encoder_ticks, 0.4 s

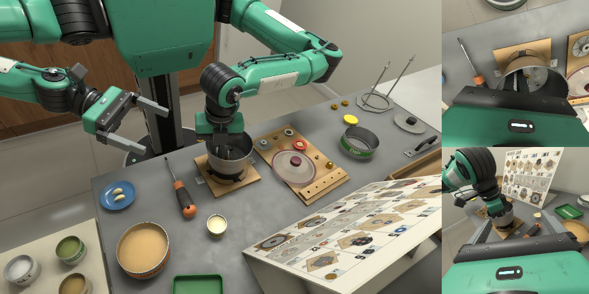R joints 127 72 -135 138 1 -13 -89, 510 -168 182, 63 73 -26, 76 -65 0, 110. L joints 83 16 -79 98 84 -99 59, 537 -20 63, 0 -1 -100, 38 93 -1, 7. Torso joints 541. Base. Camera 906 -230 550, -58 35 -74, 46 89 6
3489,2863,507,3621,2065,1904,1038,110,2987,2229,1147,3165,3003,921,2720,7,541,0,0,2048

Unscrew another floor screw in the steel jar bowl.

3486,2863,509,3621,2063,1903,1039,110,2966,2226,1164,3167,2983,902,3321,0,542,0,0,2048
